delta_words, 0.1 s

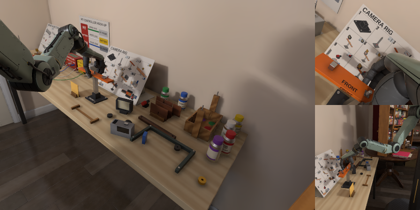R -328 385 972, 4 100 1, 61 -3 79, 39, tips 19 26 149, 30 84 150, 8 84 150, -14 52 68. Base. Camera 1354, 6 50 87, 99 -11 0

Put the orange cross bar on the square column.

R right 0 open 6t500496500i500505500m500504500r500500502 B500500500
